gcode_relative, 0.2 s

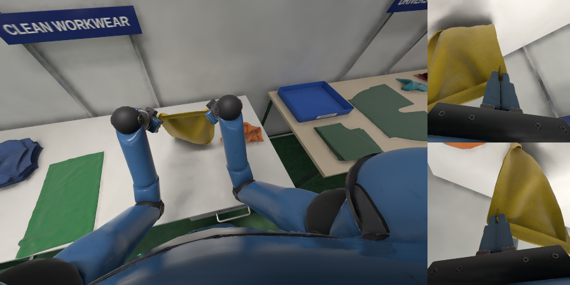R 571 -109 1158, 68 9 -73, -46 82 -33, 4. L 578 131 1158, 67 -11 -73, 52 77 37, 6. Base. Head -12 55. Camera 101 -15 1622, 56 -12 -82, -21 -98 0

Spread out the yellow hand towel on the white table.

T1 G91 G1 X7.5 Y1.0 Z14.6 A-0.3 B-1.9 C1.3 S0.0
T2 G91 G1 X4.3 Y2.5 Z14.7 A-0.9 B-1.5 C0.3 S6.8
